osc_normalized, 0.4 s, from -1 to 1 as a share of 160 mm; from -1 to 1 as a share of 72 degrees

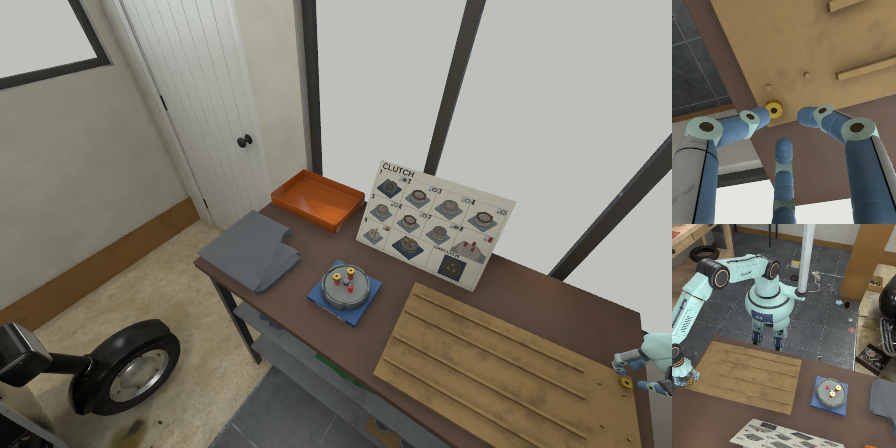R 615 -188 71, 0 1 -100, 69 72 1, 31, tips 0 -24 147, 20 12 147, -20 12 147. Base. Camera 36 255 776, 59 40 -70, 56 -83 0

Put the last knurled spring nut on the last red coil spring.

[0.010, -0.068, -0.079, 0.000, 0.000, 0.007, 0.56, 0.000, 0.000, 0.000, 0.000, 0.000, 0.000, 0.000, 0.000, 0.000, 0.000, 0.000, 0.000]
